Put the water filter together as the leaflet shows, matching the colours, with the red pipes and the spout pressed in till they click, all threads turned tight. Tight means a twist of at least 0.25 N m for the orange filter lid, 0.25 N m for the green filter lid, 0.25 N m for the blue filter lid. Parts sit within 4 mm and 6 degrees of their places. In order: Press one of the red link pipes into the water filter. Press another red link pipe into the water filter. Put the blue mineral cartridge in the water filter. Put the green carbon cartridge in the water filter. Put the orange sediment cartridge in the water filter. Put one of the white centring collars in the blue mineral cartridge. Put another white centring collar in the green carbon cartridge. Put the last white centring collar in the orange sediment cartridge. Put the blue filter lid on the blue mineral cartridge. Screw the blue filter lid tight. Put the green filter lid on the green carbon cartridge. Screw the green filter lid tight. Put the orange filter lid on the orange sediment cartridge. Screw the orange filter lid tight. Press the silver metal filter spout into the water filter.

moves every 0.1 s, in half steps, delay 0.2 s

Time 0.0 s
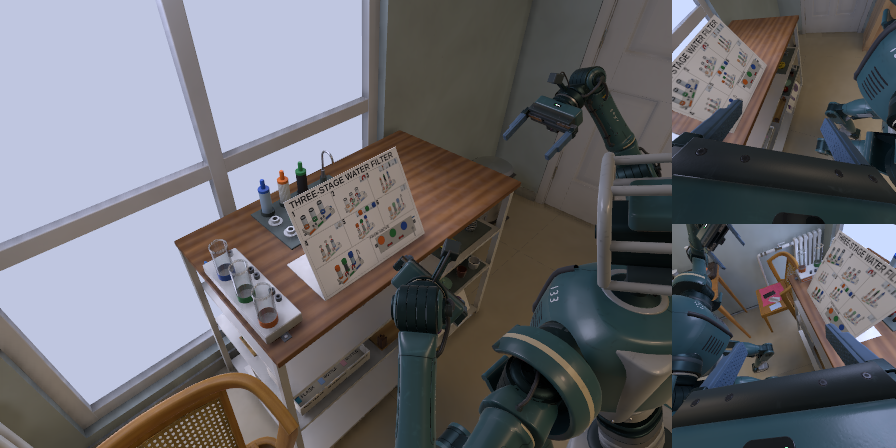C541 R612627465429555456447500585110e695654470 L540642374532560573570538439110e518659276

hold
R500498500 L500498500
R500490500e500490500 L500490500e500490500
R500480500e500480500 L500480500e502480499
R500470500e500470500 L500470500e502470499
R500462500e498464501 L500462500e496466505
R500454500e497456502 L500454500e492460507
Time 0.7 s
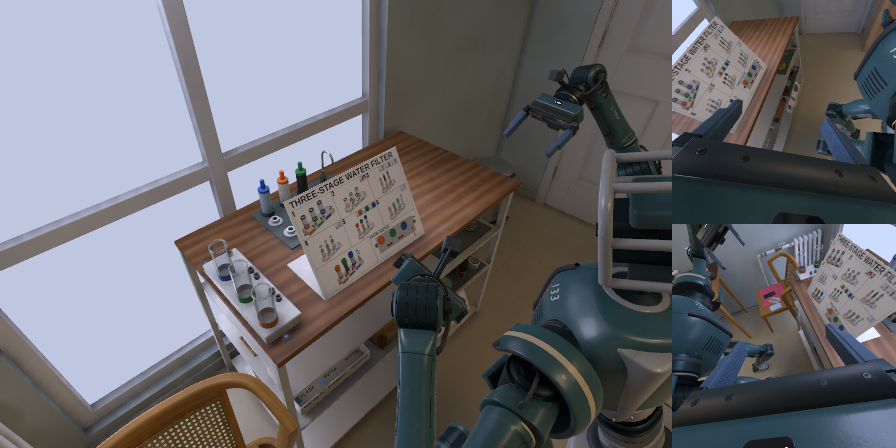C541 R612624465429555456447500585110e695652470 L540640374532560573569538439110e518657277

R500448500e497452502 L500448500e494454506
R500448500e498450501 L500448500e496452505
R500450500e498452501 L500450500e498452504
R500456500e502454499 L500456500e502454499
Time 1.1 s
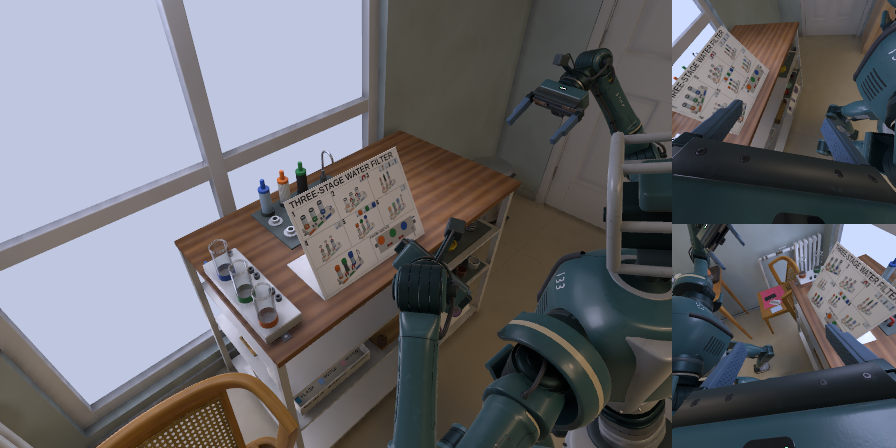C541 R612615465429555456447500585110e694643470 L540631373532560573569538439110e517648278

R500456500e500456500 L500456500e502456499
R500460500e502460499 L500460500e502458499
R500462500e500462500 L500460500e500460500
R500462500e502462499 L500462500e502460499
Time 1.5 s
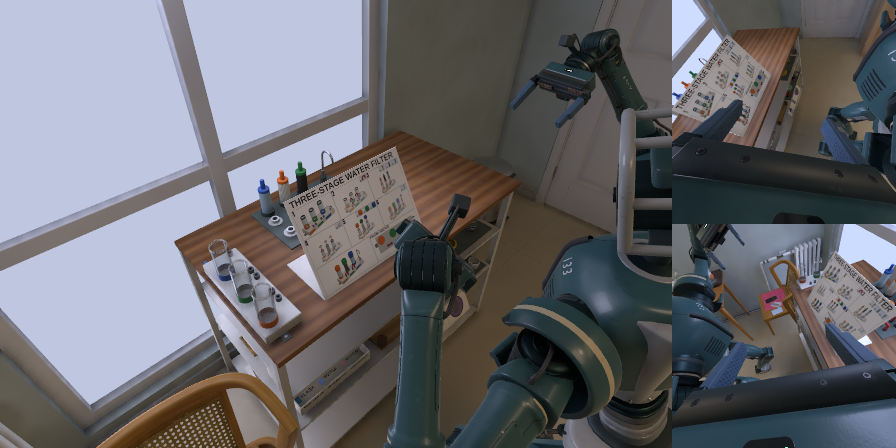C541 R612605465429555456447500585110e694633470 L540621373532560573570538439110e517639278

R500462500e500462500 L500462500e500462500
R500462500e500462500 L500462500e500462500
R500462500e500462500 L500462500e500460500
R500462500e500462500 L500462500e502460499
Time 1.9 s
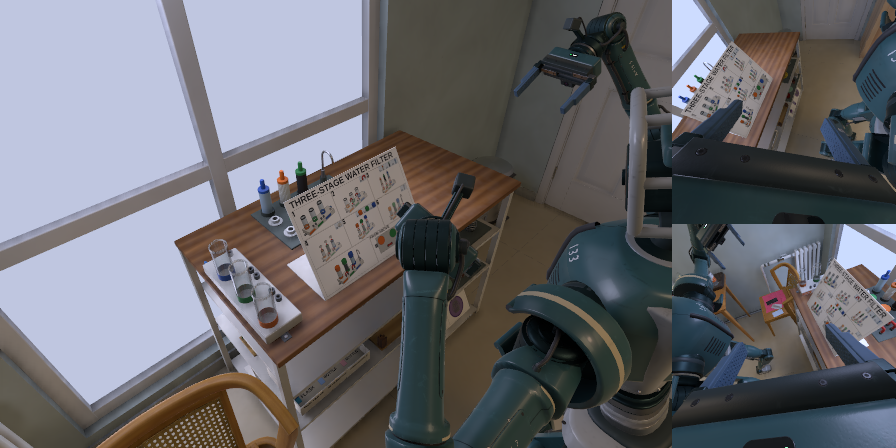C541 R612597465429555456447500585110e694625470 L540613373531560573570538439110e517630278

R500462500e500462500 L500462500e500462500
R500462500e502462499 L500462500e502462499
R500464500e500464500 L500464500e500464500
R500466500e500466500 L500466500e500466500
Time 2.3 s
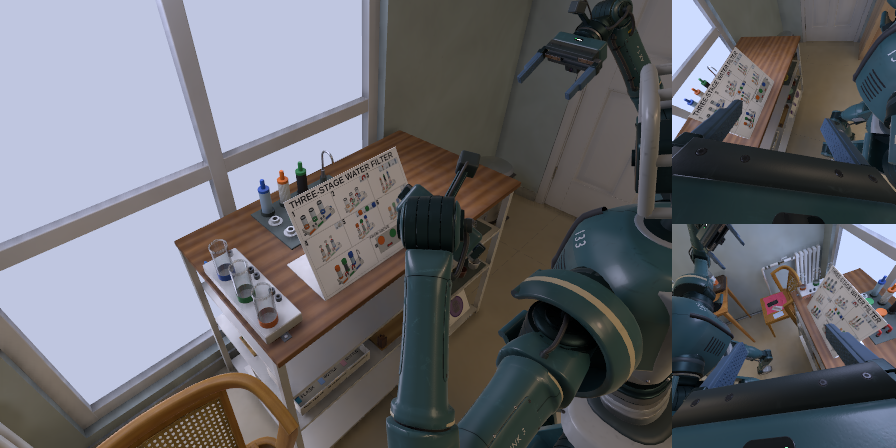C541 R612588465429555456447500585110e694617470 L540604373532560573570538439110e517622278

R500466500e500466500 L500466500e500466500
R500466500e502466499 L500468500e502466499
R500468500e500468500 L500468500e500468500
R500470500e500470500 L500468500e500468500
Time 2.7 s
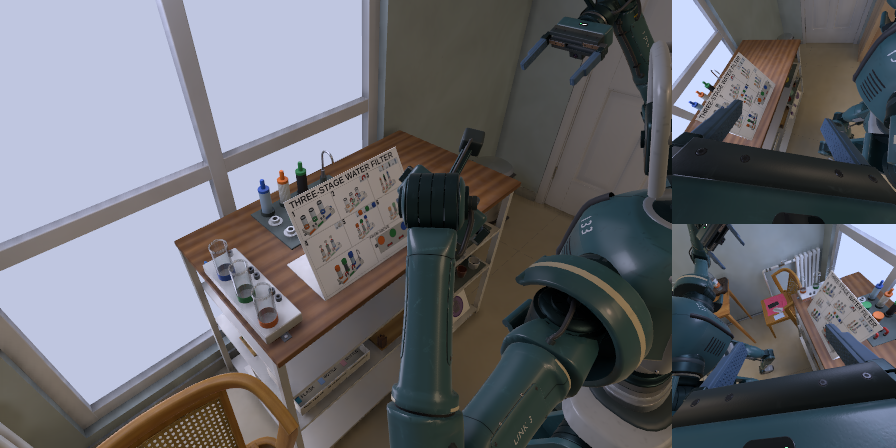C541 R611581465429555456447500585110e694609470 L540597373532560573570538439110e517615278

R500470500e500470500 L500470500e500468500
R500468500e500468500 L500468500e500466500
R500466500e500466500 L500466500e502464499
R500468500e500466500 L500468500e502466499
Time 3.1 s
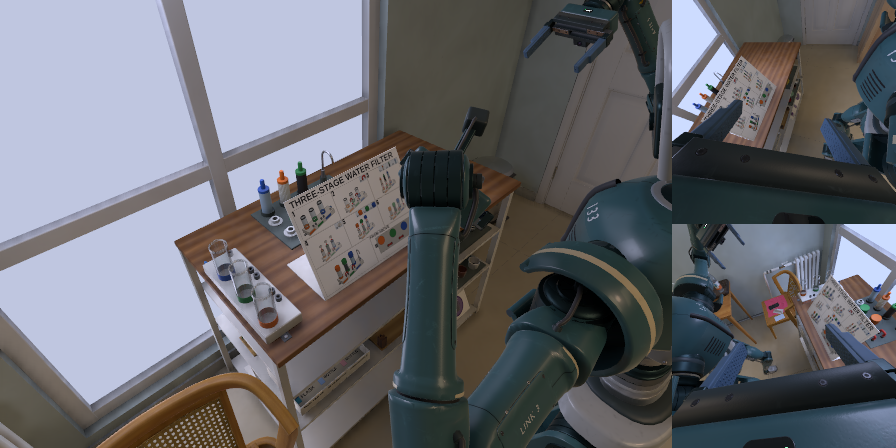C541 R611574465429555456447500585110e694602470 L540590373532560573570538439110e517608278

R500470500e502468499 L500470500e502468496
R500476500e506472499 L500476500e507468491
R500488500e506482499 Le508478490
R500496500 L500496500
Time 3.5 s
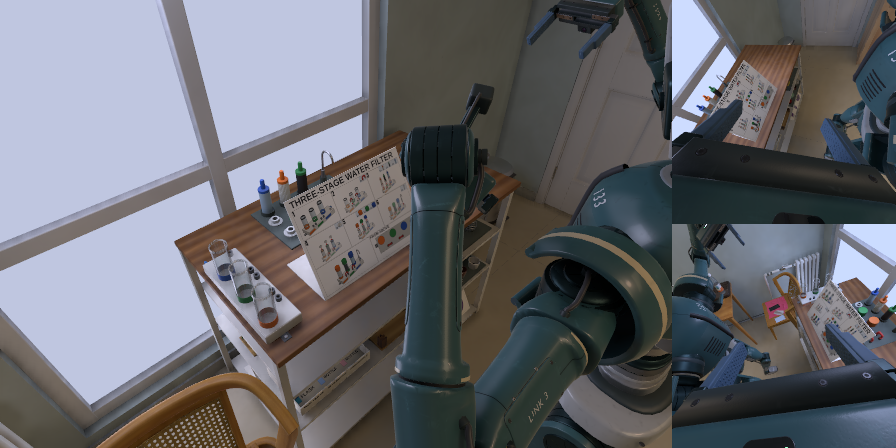C541 R611568465429555456447500585110e694596470 L540583373532560573570538439110e517601278

hold
hold
hold
hold
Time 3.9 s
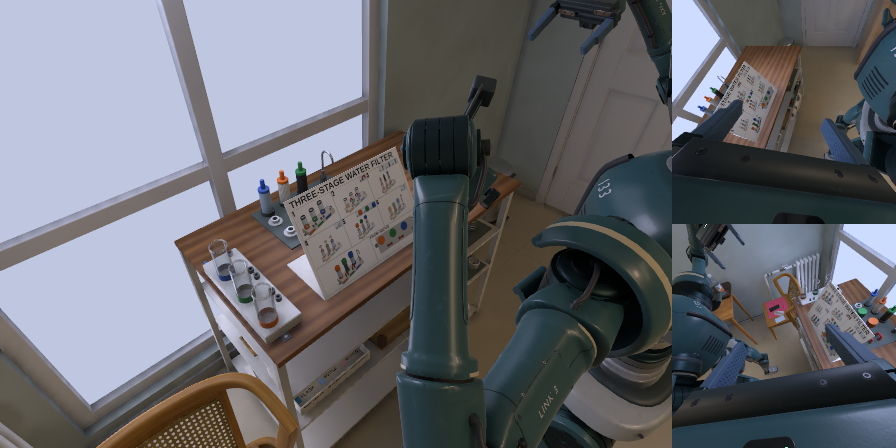C541 R612566465429555456447500585110e695593470 L540582373532560573569538439110e518598276

B500500502
B502499506
L500500500 B504497514
B506496522
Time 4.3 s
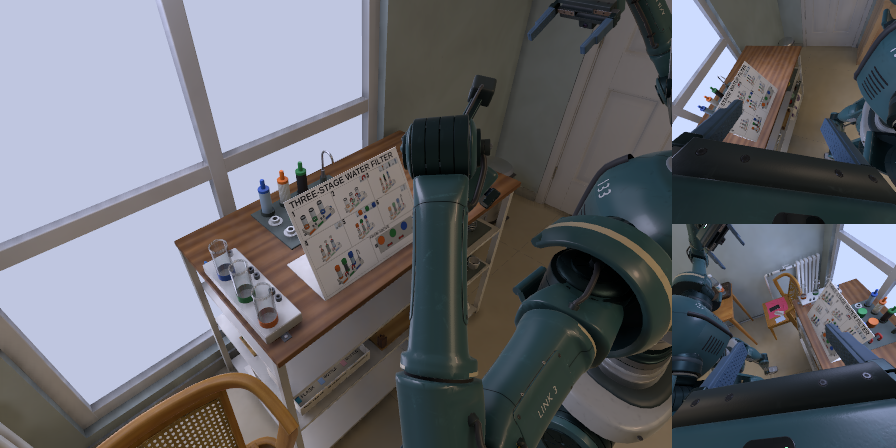C541 R611566465429555456447500585110e695593470 L540582373531560574570538439110e518598276

B507495529
B509494536
B511492543
B514491550
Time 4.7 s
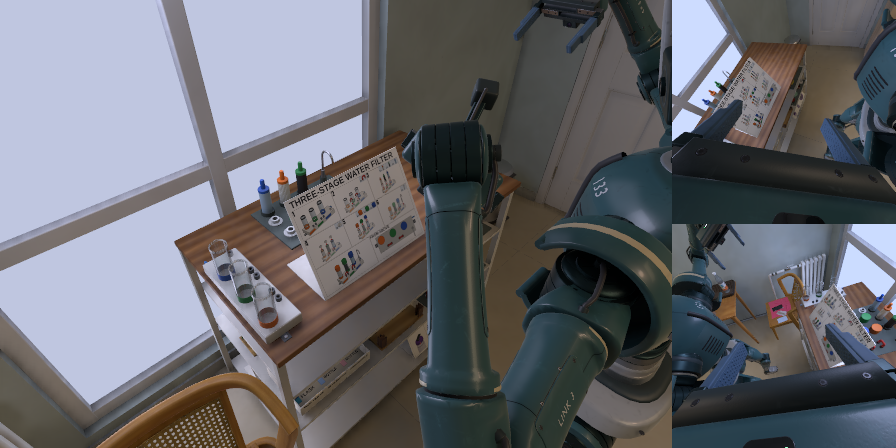C541 R603566467432555451441500581110e688593476 L539582370526560575574538444110e523598273

B515491555
B517490561
B518489567
B519488572
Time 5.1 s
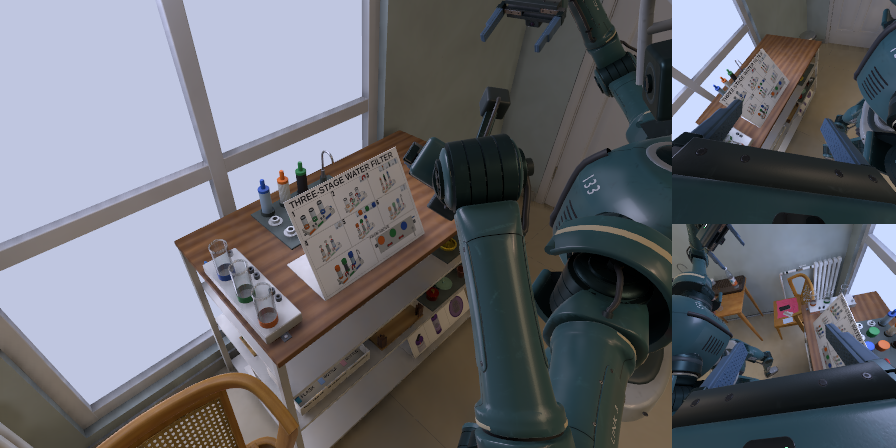C541 R586566469440555442430500571110e670593490 L537582364515560579581538456110e535598265

B520488575
B521487580
B522487581
B522486583
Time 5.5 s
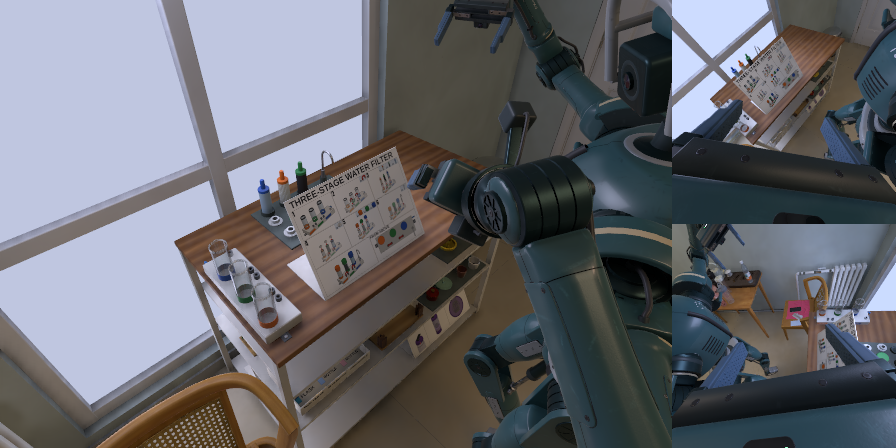C541 R562566467454555430416500555110e640593505 L536582354497560580589538474110e555598258

B523486586
R500500500 B523486586
B524486588
B523486586
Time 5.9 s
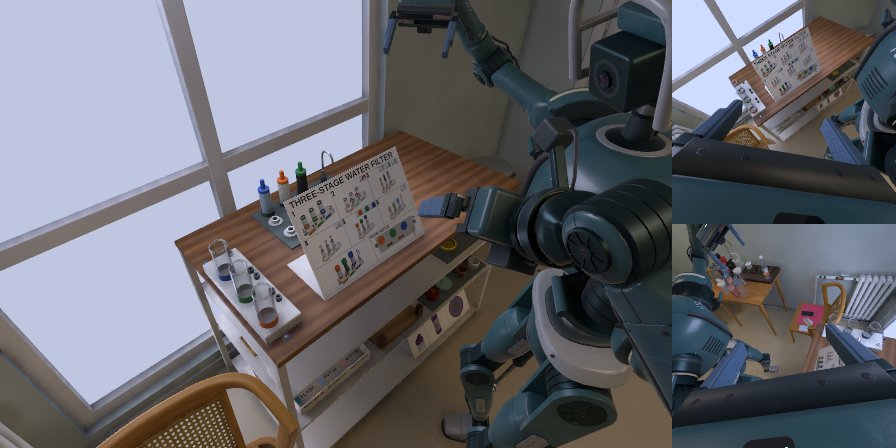C541 R535566459473555421405500533110e602593515 L538582343478560577592538497110e579598254

B523486586
B523486584
B522487580
B521488577
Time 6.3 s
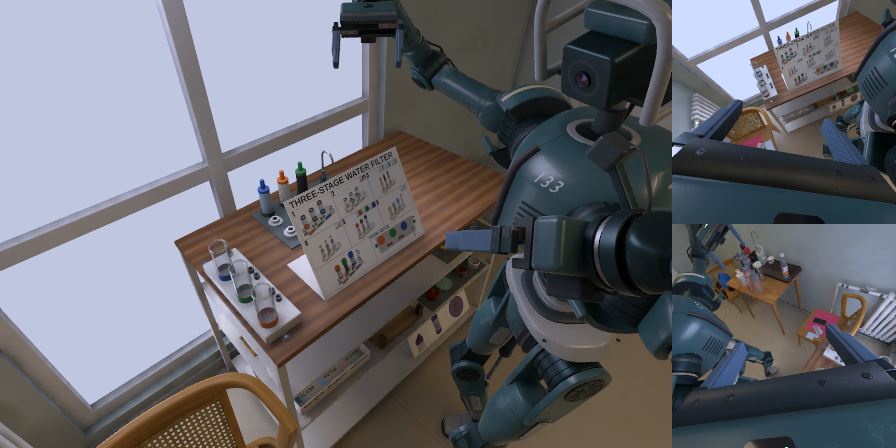C541 R510566444494555417400500508110e560593514 L542582332459560569590538520110e604598256

B520488575
B519488570
B517489565
B516490559
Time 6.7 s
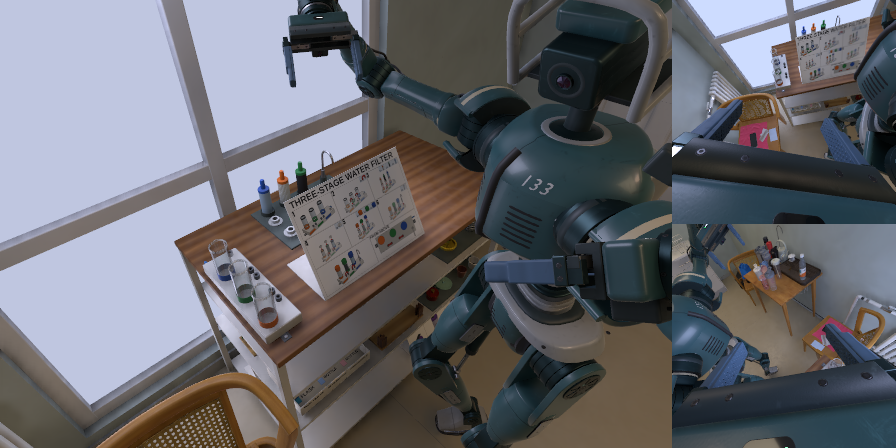C541 R492566425512555418401500485110e524593505 L548582323445560558583538540110e626598264

B514491554
B512492548
B511493542
B509494535
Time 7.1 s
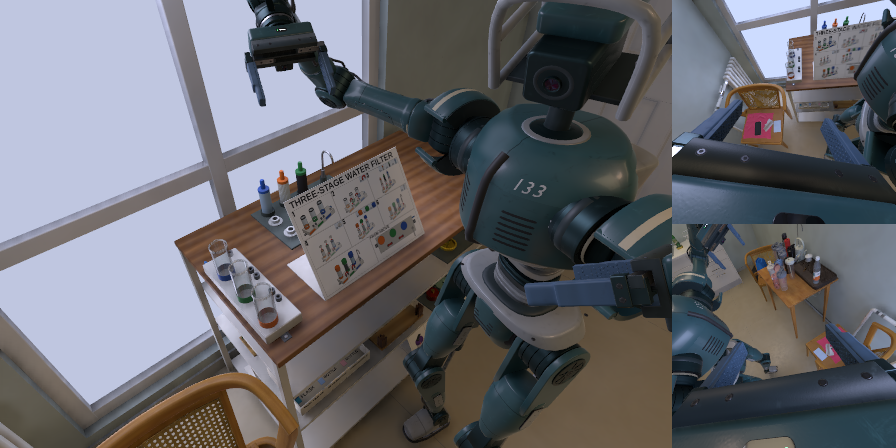C541 R481566409526555421405500468110e498593493 L553582318436560548575538554110e641598274

B507495527
B505497520
B503498512
B502499505
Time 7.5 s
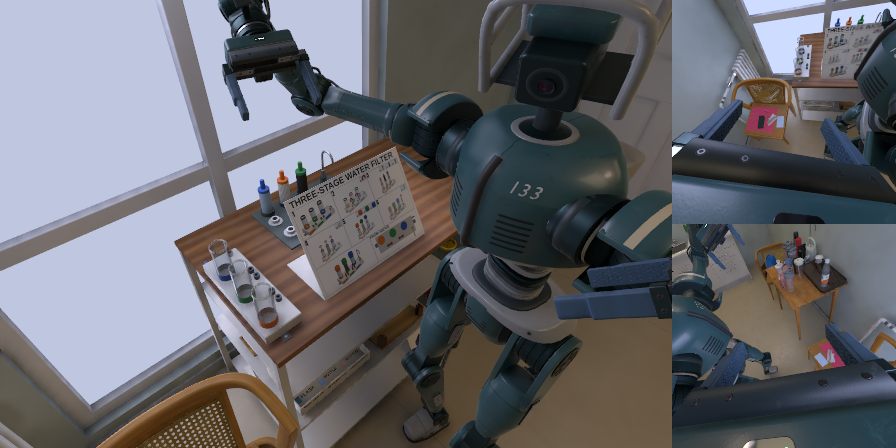C541 R476566399534555424409500459110e484593483 L557582316432560541570538561110e650598280

hold
hold
hold
hold
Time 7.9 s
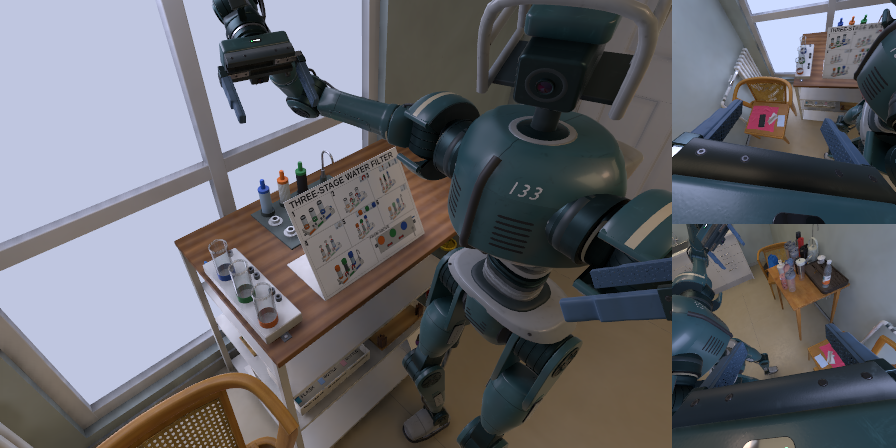C541 R475566397535555424409500458110e481593480 L558582315431560540569538562110e651598282

E494502
E475508
E447517
E415528
E385537
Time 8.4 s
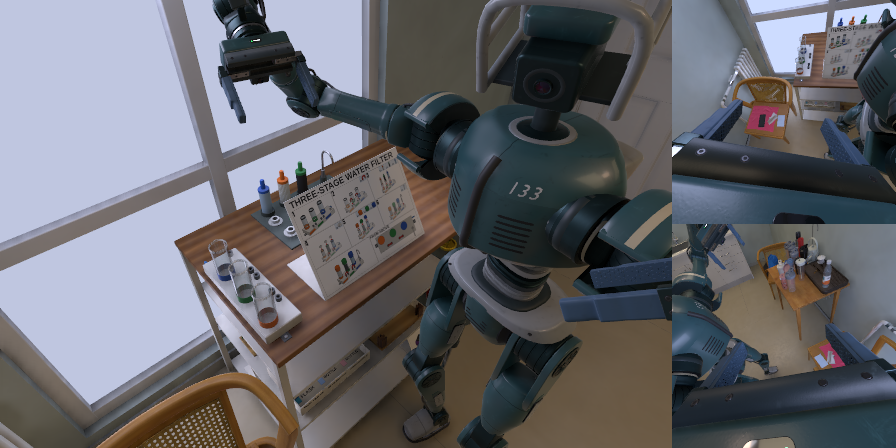C541 R476566397535555424409500458110e481593481 L558582315431560540569538562110e651598282

E361545
E346550
E339552
E342551
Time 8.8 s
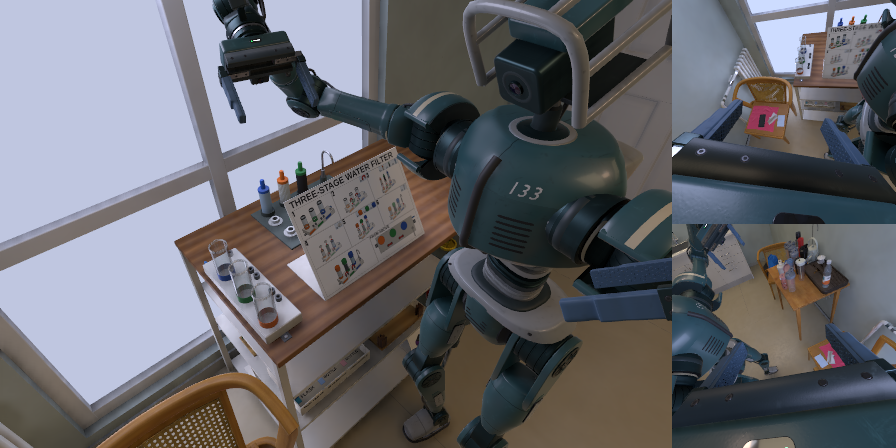C541 R476566397535555424409500458110e481593481 L558582315431560540569538562110e651598282

E354547
E375541
E403532
E437521
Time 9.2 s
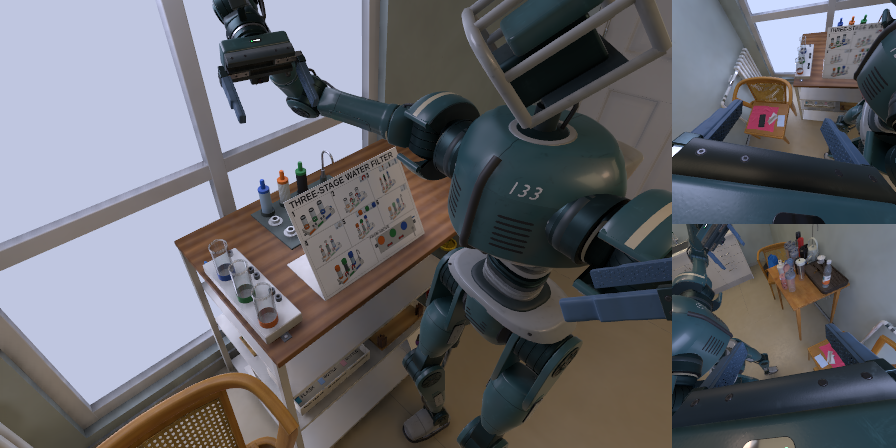C541 R476566397535555424409500458110e481593481 L558582315431560540569538562110e651598282

hold
hold
hold
hold
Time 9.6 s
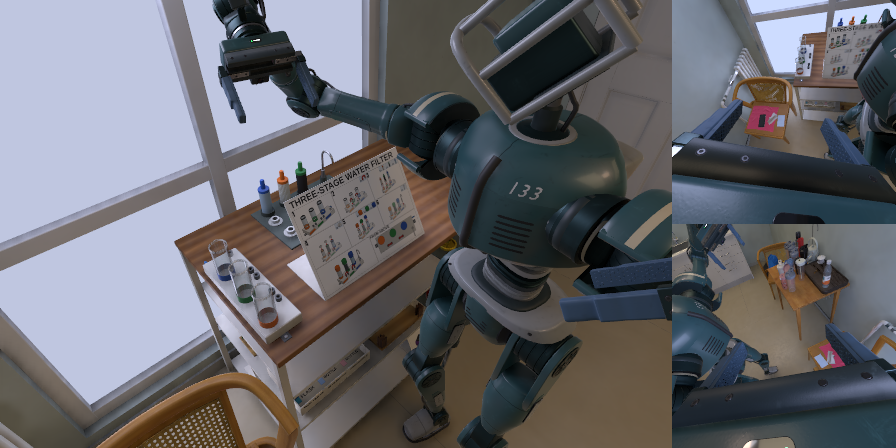C541 R476566397535555424409500458110e481593481 L558582315431560540569538562110e651598282

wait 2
R498502504500500500460
R484508527500504500460
R467520553503510501460
R460538579508526502465
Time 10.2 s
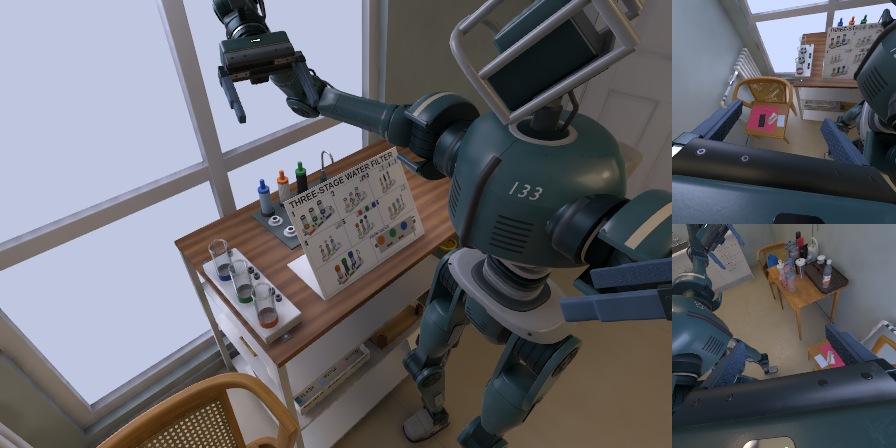C541 R475566397535555424409500458108e481593481 L558582315431560540569538562110e651598282

R463554592514544503500
R471564593517552504500
R478568594518554503500
R482570592517554501500
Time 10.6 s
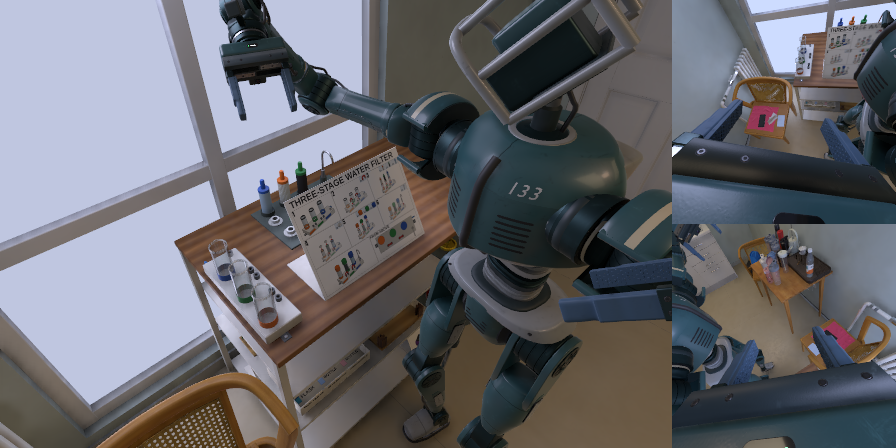C541 R468574412520560422403500476072e489597493 L558582315431560540569538562110e651598282

R487572593518554498500
R492572592517554497500
R496572592517554497500e616498550
R500574594517554494500e613498538
